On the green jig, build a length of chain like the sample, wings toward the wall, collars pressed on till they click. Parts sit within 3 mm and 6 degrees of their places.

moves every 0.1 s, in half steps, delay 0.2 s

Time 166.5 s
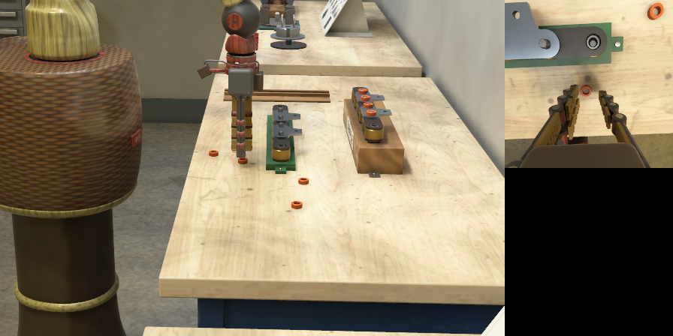C520 R498644689500600500497500400035e457478704

R501522507
R500518503
hold
hold
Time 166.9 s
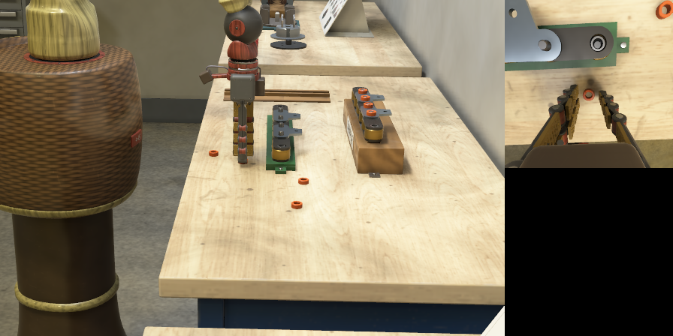C520 R499648691500600500497500400035e460481704

R499496499
R497498500500500500474
hold
hold
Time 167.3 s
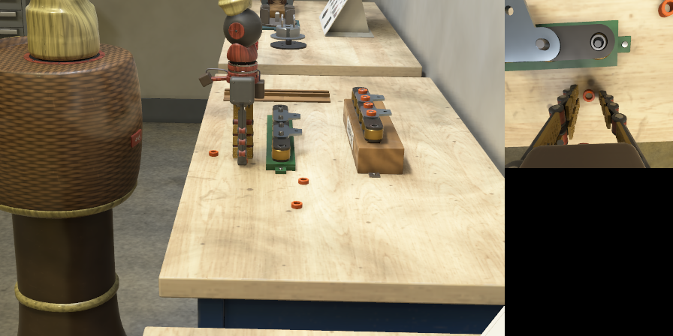C520 R498649691500600500497500400035e461482704

R499496499
hold
hold
hold
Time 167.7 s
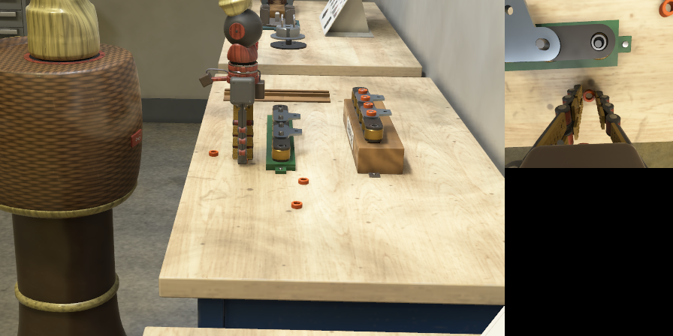C520 R498649691500600500497500400021e461482704

hold
R499492499
R499472499
R500448500
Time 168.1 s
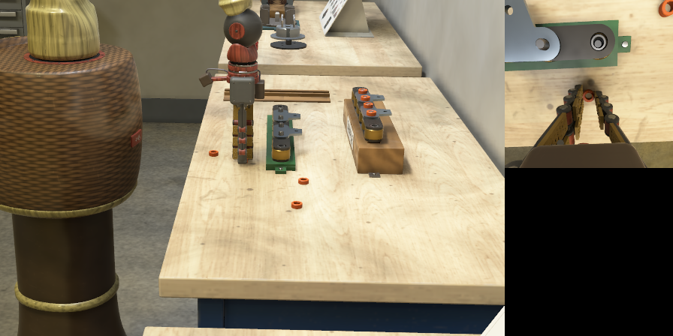C520 R498649691500600500497500400020e461482704

R506422506
R517410511
R542416523
R565438534
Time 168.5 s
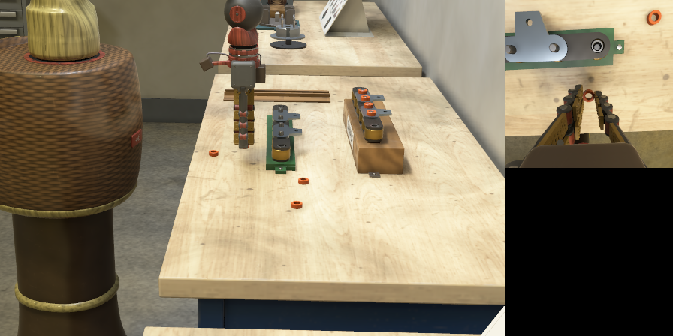C520 R499638691501600500497500400020e456476706

R580468542501500501500
R582494543
R561516533
R534524520
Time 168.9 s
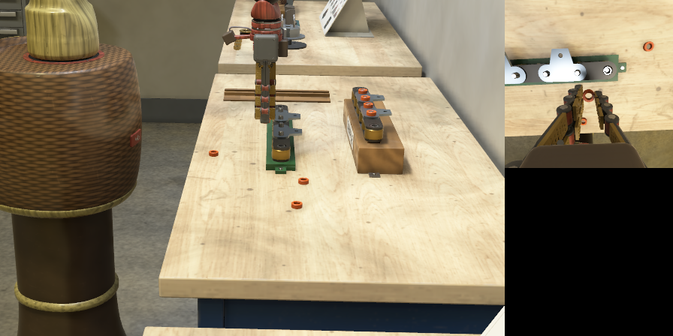C520 R513627698499600499497499400020e454471711

R508516506
hold
R497496497
hold
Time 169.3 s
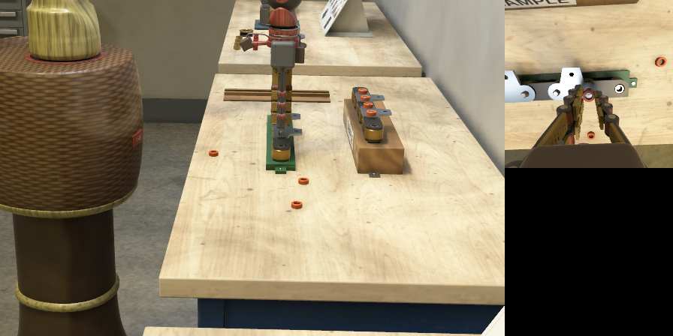C520 R520632702500600500497500400020e461476713

hold
hold
hold
R497500500
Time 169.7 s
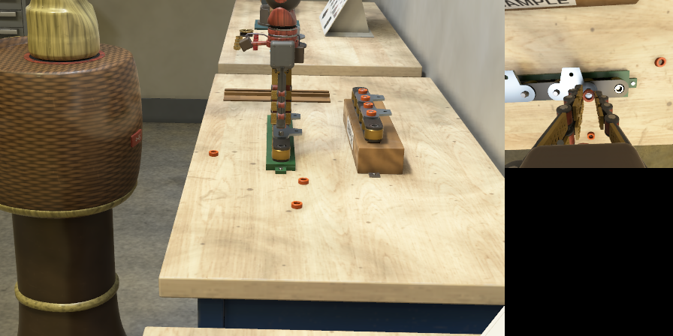C520 R520632702500600500497500400020e461476713

R497504500
R497508500
R499508499
R499508499
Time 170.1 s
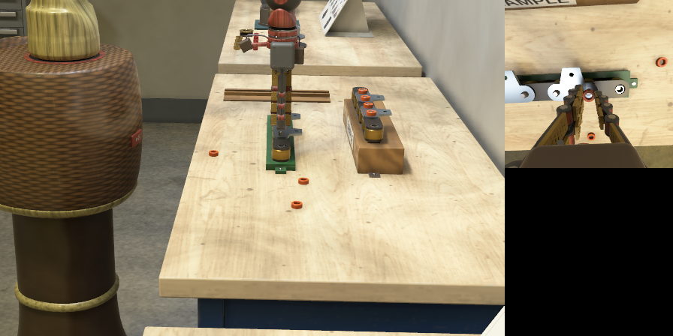C520 R520632702500600500497500400020e461476713

R499510499
R496510499
R496510499
R496510499
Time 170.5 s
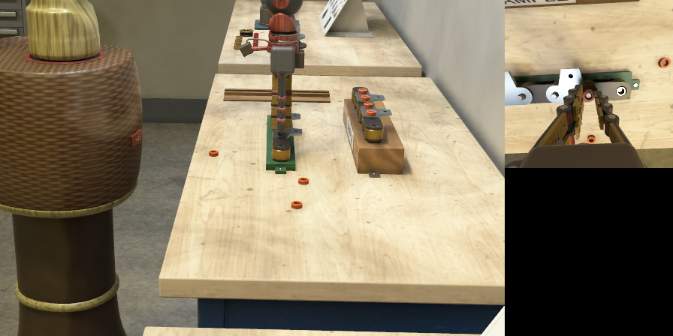C520 R520635702500600500497500400020e463478713

R499512499
R499516499
R497522500
R496526499
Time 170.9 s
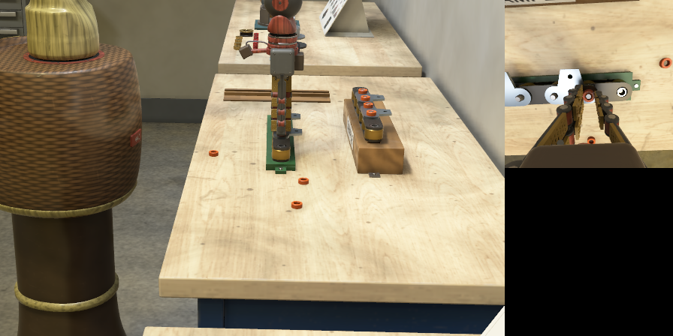C520 R520636702500600500497500400020e463478713

hold
R496524499
hold
R496520499
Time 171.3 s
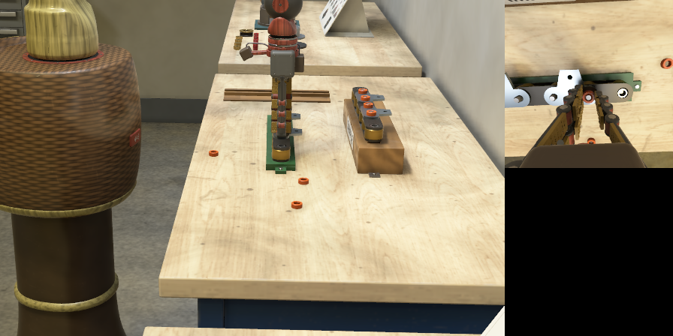C520 R520637702500600500497500400020e464479712

hold
R496516499
R496504499
R496492499
R496490499
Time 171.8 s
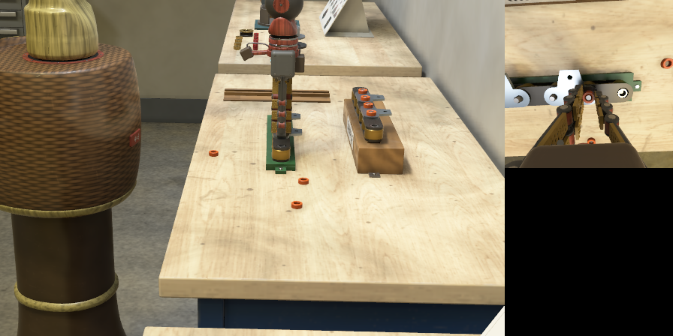C520 R520637702500600500497500400019e465480712

hold
hold
hold
hold
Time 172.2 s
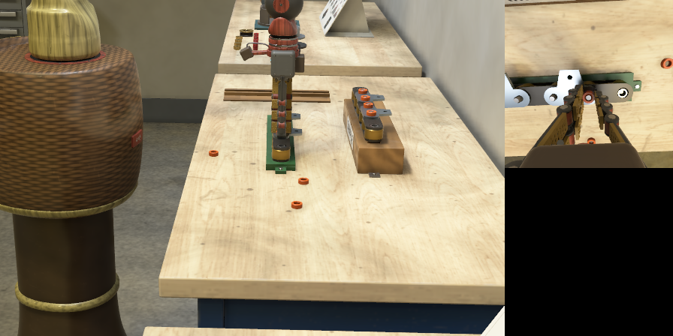C520 R520637702500600500497500400019e464479713

hold
R497492500500500500510
R499494499
hold
R496492499501500499515
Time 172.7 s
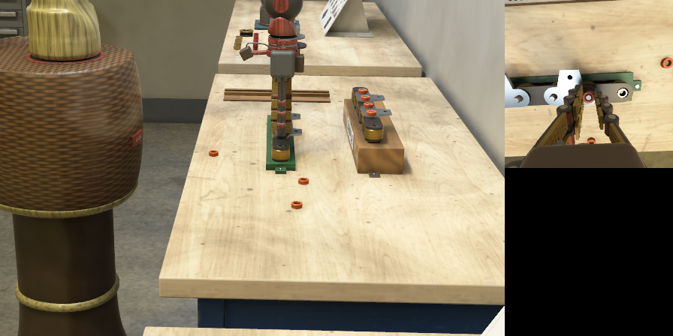C520 R520637702500600500497500400019e463479713

R493474499
R482460498
R453458498
R418474499
